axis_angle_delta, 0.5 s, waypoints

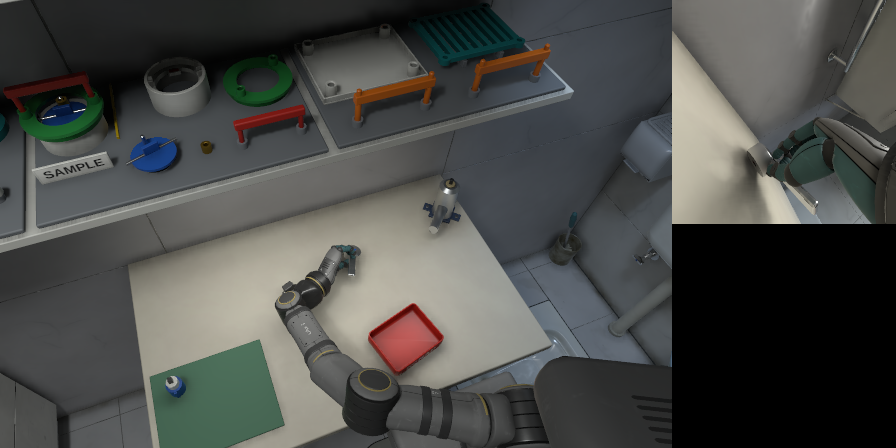R 558 123 37, 24 -71 -66, 52 -48 71, 6, tips 14 29 105, 18 49 105, 4 45 105. Base. Camera -10 374 1053, 54 -21 -81, -34 -94 1

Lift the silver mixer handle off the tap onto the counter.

position: -0.1 0.3 -0.1; rotation: 0.56 0.82 -0.12 0.8; gripper: 4.4; thumb: -0.2 -1.8 -0.1; index: 0.0 1.9 0.0; middle: 0.0 2.2 0.0
base: 0.0 -0.1 0.0
